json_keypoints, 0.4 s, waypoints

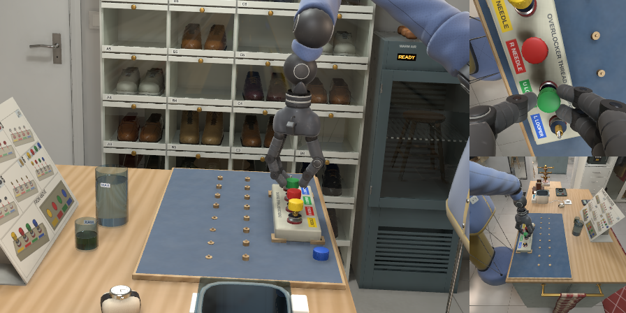R 525 -181 98, -1 0 -100, 97 -26 0, 25, tips 0 -26 178, 15 21 179, -15 22 179. Camera 563 1376 610, 6 -96 -29, -100 -8 4
{"arm": {"points": [525.2, -180.8, 218.5, 502.9, -175.6, 98.6, 546.2, -187.3, 98.4], "thumb": [0.0, -25.5, 177.5], "index": [15.2, 21.4, 178.7], "middle": [-15.2, 22.3, 178.7]}}

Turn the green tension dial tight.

{"arm": {"points": [526.0, -179.2, 218.2, 518.1, -168.2, 98.3, 532.6, -190.6, 98.2], "thumb": [0.0, -2.5, 167.8], "index": [15.2, 8.2, 172.5], "middle": [-15.2, 7.1, 172.6]}}
